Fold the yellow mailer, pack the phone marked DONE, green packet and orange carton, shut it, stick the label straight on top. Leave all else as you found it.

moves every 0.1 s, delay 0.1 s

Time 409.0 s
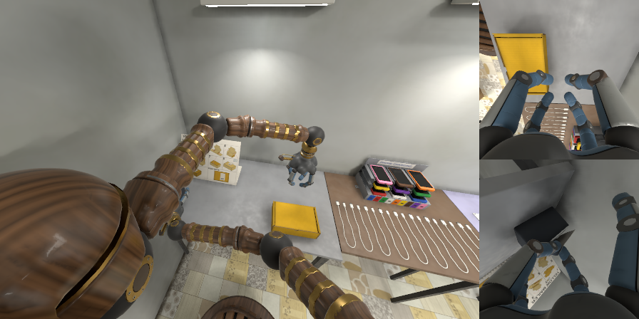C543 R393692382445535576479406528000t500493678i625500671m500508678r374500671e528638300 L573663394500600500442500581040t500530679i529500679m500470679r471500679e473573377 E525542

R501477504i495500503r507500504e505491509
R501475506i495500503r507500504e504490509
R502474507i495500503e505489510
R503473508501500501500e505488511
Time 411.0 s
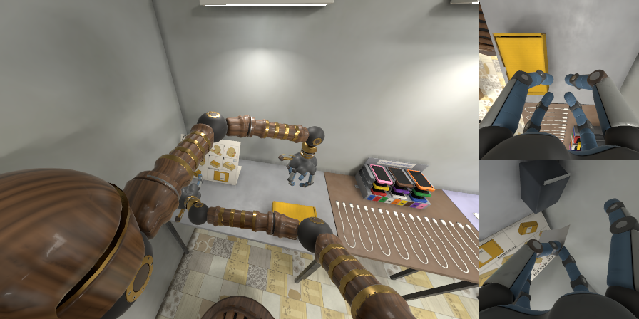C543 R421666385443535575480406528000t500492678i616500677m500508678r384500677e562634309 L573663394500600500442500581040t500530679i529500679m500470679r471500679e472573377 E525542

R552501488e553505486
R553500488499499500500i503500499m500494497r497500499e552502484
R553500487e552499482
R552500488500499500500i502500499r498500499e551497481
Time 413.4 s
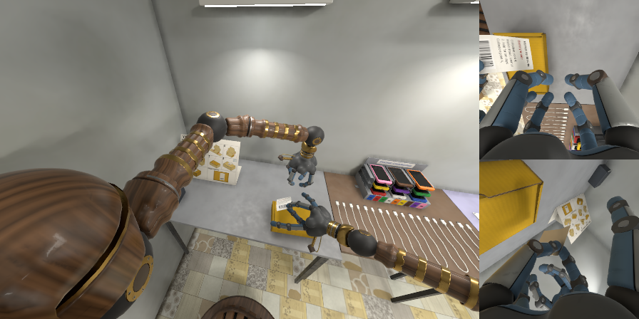C543 R559668355437537568478407531000t500492678i620500675m500508679r380500675e664600233 L573663394500600500442499581040t500530679i529500679m500470679r471500679e471573378 E525542

R544505492498499500500
R533517498495499500500
R520526505492499500500
R508518505494500500500
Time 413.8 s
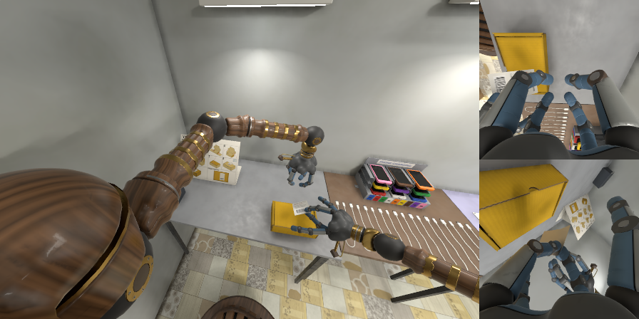C543 R578672353436540565478409534000t500492678i620500675m500508679r380500675e667591227 L572663395500600500442499581040t500530679i529500679m500470679r471500679e471573378 E525542

R501505502
hold
hold
hold
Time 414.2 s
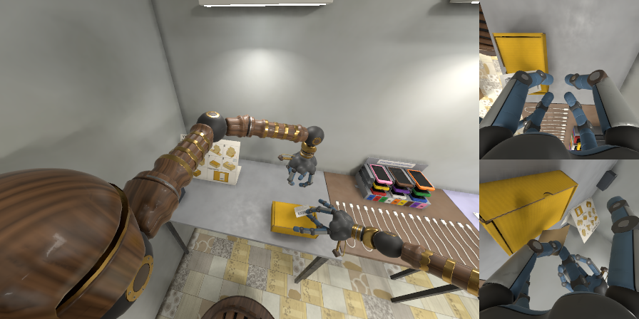C543 R581677353436543563478411539000t500492678i620500675m500508679r380500675e666590231 L572663394500600500442500581040t500530679i529500679m500470679r471500679e471573378 E525542

hold
R498500500
R497500500
R496500500
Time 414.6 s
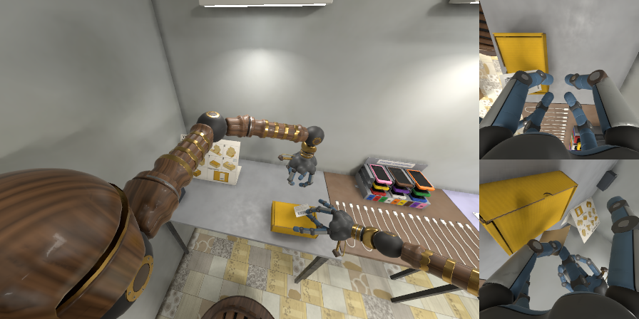C543 R581678354436543563478411539000t500492678i620500675m500508679r380500675e666590231 L572663395500600500442499581040t500530679i529500679m500470679r471500679e471573378 E525542

hold
hold
R503501497499502500500 L499504497495500501500
R506503495499504500500 L499509495489500502500e511513495
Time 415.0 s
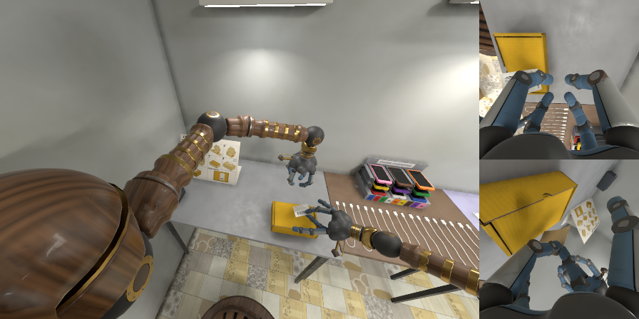C543 R580678354436543563478411539000t500492678i620500675m500508679r380500675e666590232 L572663394500600500442499581040t500530679i529500679m500470679r471500679e471573378 E525542

R505508496498503500500 L499511494487500502500e513515494
R502512498497502500500 L499511494487500502500
R499514499496501501500 L498512494488500502500
R499514499494500501500 L498510495488500502500
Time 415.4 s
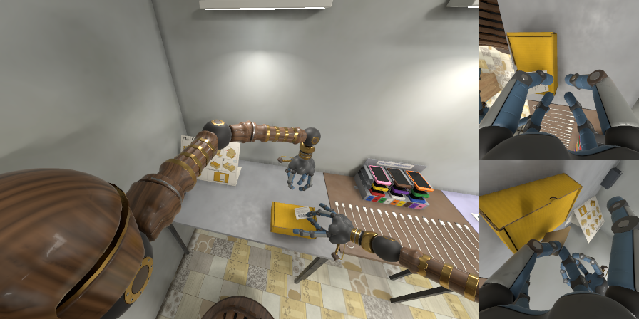C543 R583684353438545564480412543000t500492678i620500675m500508679r380500675e666593230 L573670392497598482441513580040t500530679i529500679m500470679r471500679e475581376 E525542

R499513498492500500500 L499510493488500502500
R499510497490500501500 L499511494488500502500
R498509497487500502500 L499511494488500502500
R498508498486500501500 L498510495489500502500
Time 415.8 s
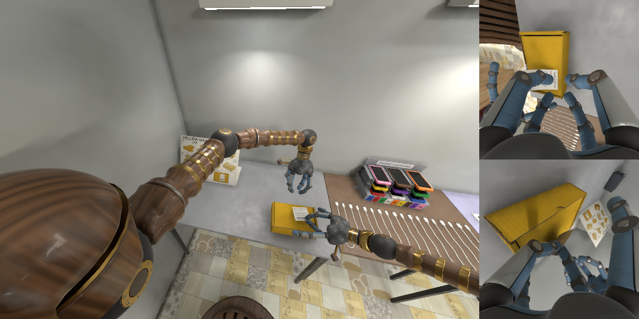C543 R583690352438551559482417553000t500492678i620500675m500508679r380500675e666589238 L573675389494593464441526576040t500530679i529500679m500470679r471500679e482589373 E525542

R498503500491500500500 L498506496493500501500
R499500500
hold
hold
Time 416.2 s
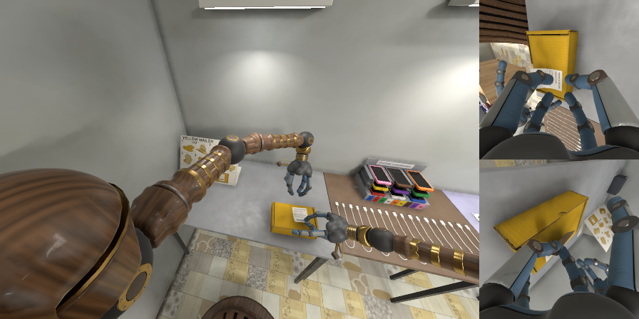C543 R582692351437558552483425564000t500492678i620500675m500508679r380500675e665580247 L572678387492588453440533573040t500530679i529500679m500470679r471500679e488593369 E525542

hold
hold
L498500501
L497500501
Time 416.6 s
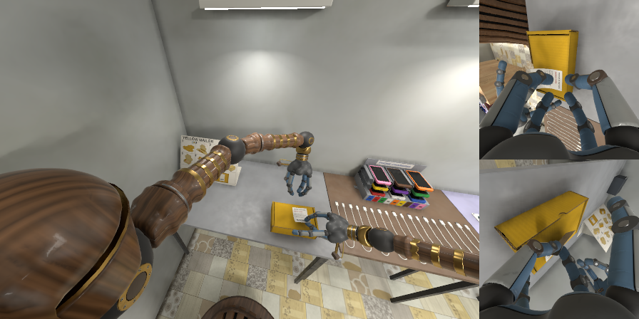C543 R583692351437558552483425564000t500492678i620500675m500508679r380500675e665580248 L572677387492588454440533573040t500530679i529500679m500470679r471500679e488593370 E525542

hold
hold
hold
hold
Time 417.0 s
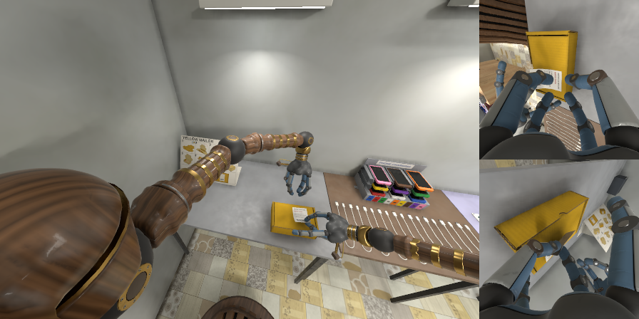C543 R583692351437558552483425564000t500492678i620500675m500508679r380500675e665580248 L572678387492588454440533573040t500530679i529500679m500470679r471500679e488593370 E525542

L505508480e503505497
L511518461e502511496
L510526458e505516494
L507528466
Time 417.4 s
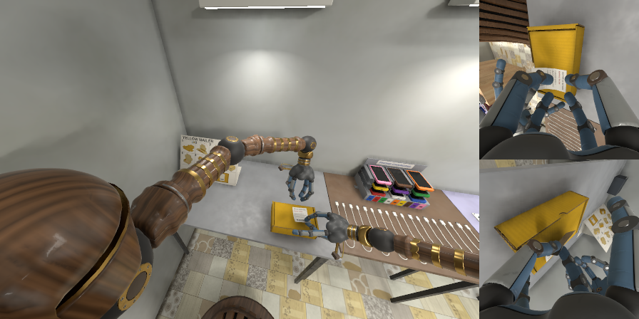C543 R583692351437558552483425564000t500492678i620500675m500508679r380500675e665579248 L575681379492588454440533573040t500530679i529500679m500470679r471500679e487595370 E525542

R498499499 L504523478
L500514491
L498509497
L498508498
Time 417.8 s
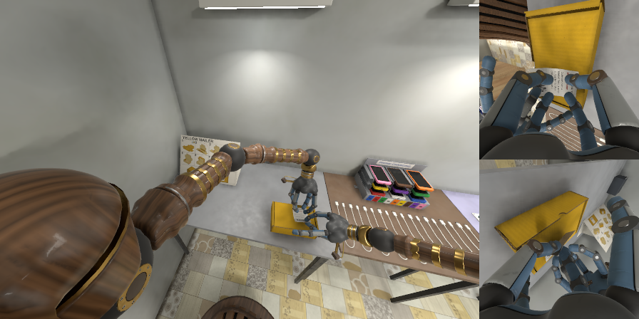C543 R582692351437558552483425564000t500492678i620500675m500508679r380500675e665579248 L577692370492588454440533573040t500530679i529500679m500470679r471500679e488601368 E525542

L499507498
L499506498
L498505498
Lt500503501
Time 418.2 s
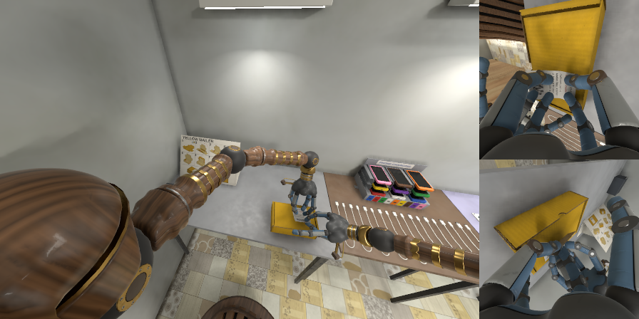C543 R583692351437558552483425564000t500492678i620500675m500508679r380500675e665579248 L578694369492588454440533573038t500528678i529500679m500470679r472499678e488602367 E525542

Lr498502501
Lt500505502r497502501
hold
Lt500506503r496503502
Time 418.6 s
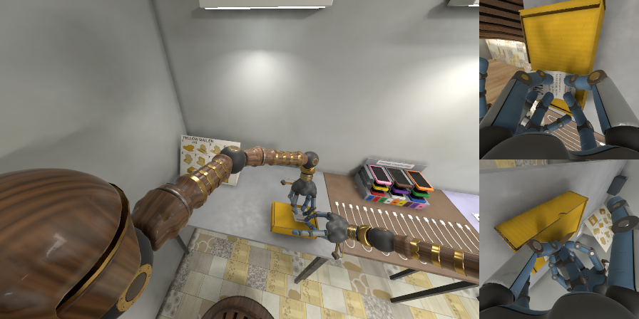C543 R583692351437558552483425564000t500492678i620500675m500508679r380500675e665579248 L578695369492589454440533573037t500527677i529500679m500470679r472499678e488602367 E525542

Rt500503498i501500500m500495497
Rt500501499m500498499 Lr495503502
Rt500499500i499500500m500501500 Lt500507503
Rt500499500i499500500m500502500 Lt500507504
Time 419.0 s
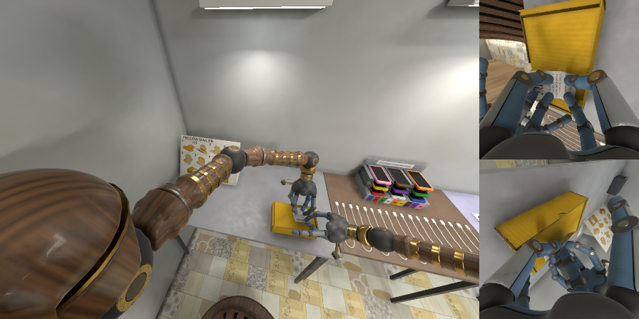C543 R583692351437558552483425564000t500492678i621500675m500508679r380500675e665579248 L578695369492589454440532573038t500527677i529500679m500470679r472499678e489602367 E525542

Rt500498500m500503500 Lt500508504r494503502
Rt500497500m500503500 Lr494503503
Rt500496500m500503500 Lt500509504r494503503
hold
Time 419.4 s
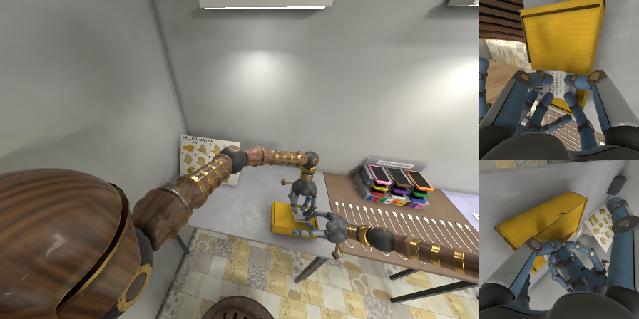C543 R583692351437558552483425564002t500490678i620500675m500511679r380500675e665579248 L578694369492589454440532573038t500528678i529500679m500470679r472500678e489602367 E525542

Lt500509504r493503503
Lt500509504r493502503
hold
Lt500510504
Lr492502503
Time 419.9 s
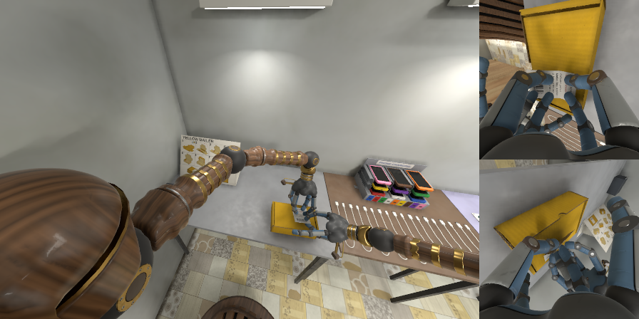C543 R583692351437558552483425564007t500486678i620500675m500513679r380500675e665579249 L578694369492589454440532573039t500528678i529500679m500470679r472500678e489602367 E525542

Rt500501499
Lt500511504
hold
R500499499t500501500 Lr491501503
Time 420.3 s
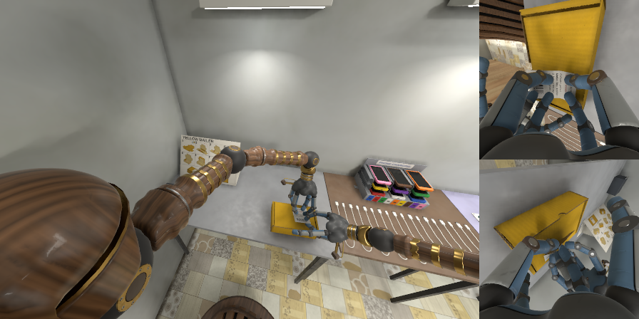C543 R583692351437558552483425564006t500487678i620500675m500513679r380500675e665579249 L578694369492589454440532573039t500528678i529500679m500470679r472501678e489602367 E525542

Lt500511504
hold
Lt500512504r492501503
R499499500t500501499
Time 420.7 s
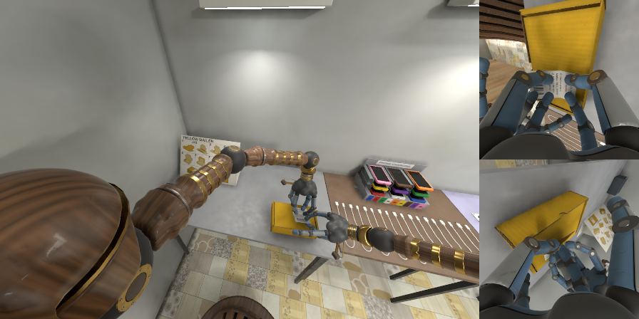C543 R583692351437558552483425564006t500487678i620500675m500513679r380500675e665579248 L578694369492589454440532573039t500529678i529500679m500470679r470501679e489602367 E525542

R499498500t500494500i511500494m500507500r489500494
R499497500t500491500i518500489m500508500r484500490 Lr492500503
R499497500t500490500i519500488r484500490 Lt500512505
R499496499t500493500i515500490r485500489
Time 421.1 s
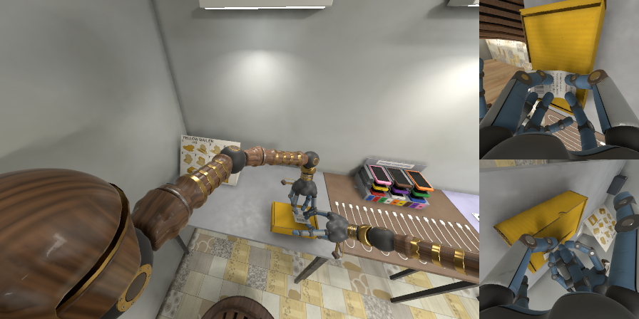C543 R583691351437558552483425564019t500480679i632500668m500518678r369500669e665579249 L578694369492589454440533573039t500529678i529500679m500470679r470501679e489602367 E525542

R500496499i510500492r489500492 Lr492499503
R500496498i506500495r492500493
Rt500501499i504500497
Rt500503499r498500498
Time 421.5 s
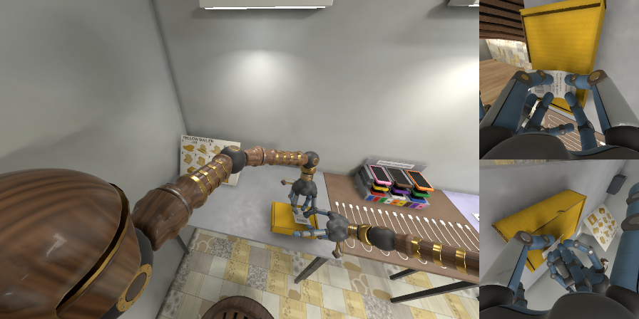C543 R583690352437558552483425564027t500474679i644500659m500520679r356500659e665578248 L578694369492589454440533573039t500529678i529500679m500470679r470500679e489602367 E525542

R499498498t500504499i501500499
Rt500504500
Ri502500498 Lt500512504
hold
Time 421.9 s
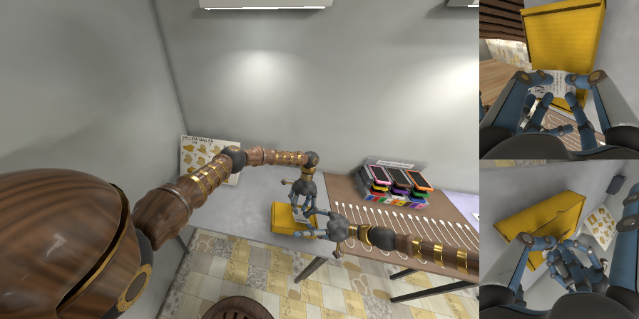C543 R583690351437558552483425564023t500478678i643500660m500520679r354500657e665578249 L578694370492589454440532573040t500529679i529500679m500470679r469500679e489602367 E525542

hold
R499500501 Lr494500502
hold
hold
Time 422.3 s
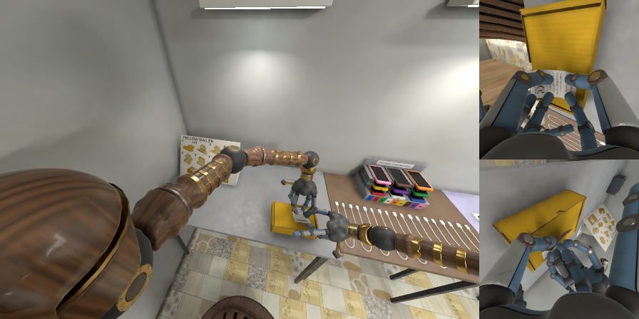C543 R583690352437558552483425564022t500479678i644500660m500520679r354500657e665578249 L578694369492589454440533573040t500529678i529500679m500470679r469500679e488602367 E525542

hold
R498499497 Lt500511504
R497500493
R497500491
R498500491 Lr495500502
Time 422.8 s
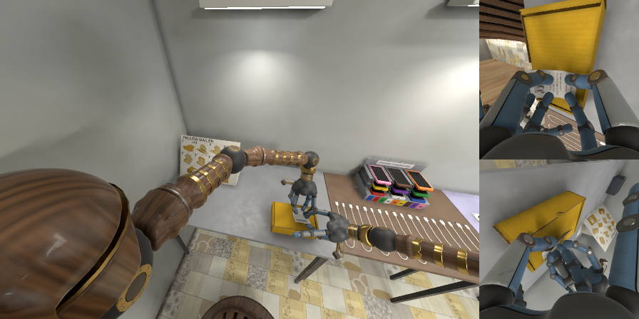C543 R582690350437558552483425564022t500479678i644500660m500520679r354500657e665578248 L578694369492589454440533573039t500529678i529500679m500470679r469500679e489602367 E525542

R498500489
R497499488
R500495487501500500500
R505490486503500500500
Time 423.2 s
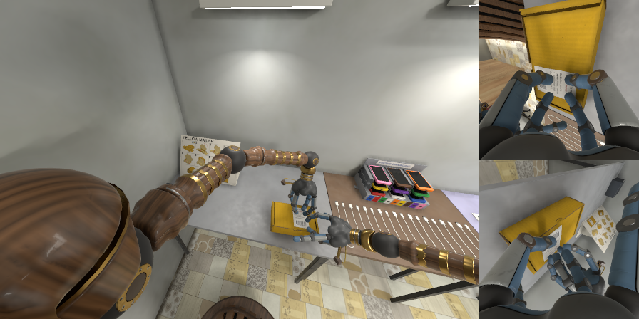C543 R582690346437558552483425564022t500479678i644500660m500520679r354500657e666578244 L578694369492589454440533573039t500529678i529500679m500470679r469500679e488602367 E525542

R515480487506500500500 Lt500511504r496501502
R525472489508499499500
R534473492508499499500
R541478497507500499500
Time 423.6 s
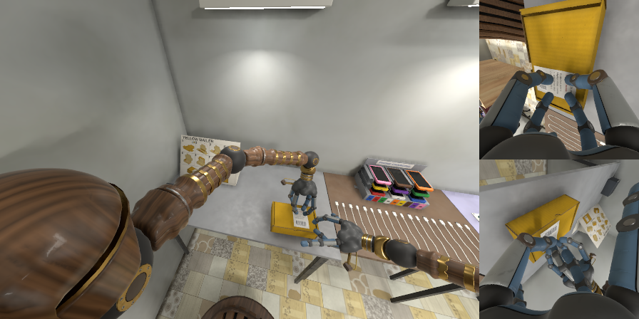C543 R589682340438554556482420557022t500479678i644500660m500520679r354500657e669575231 L578694369492589454440533573040t500529678i529500679m500470679r469500679e488602367 E525542

R547484499506500499500
R549488501506500499500
R550490501505500500500 Lr497500502
R550490500505500500500
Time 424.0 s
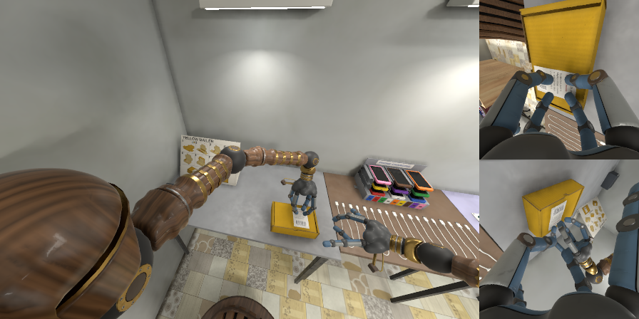C543 R609674340438549561481415549022t500479678i644500660m500520679r354500657e669571219 L578694370492589454440533573040t500529678i529500679m500470679r469500679e488602368 E525542

R550489501505500499500
R546490501505500499500 Lt500510504r497501502
R528494500
hold
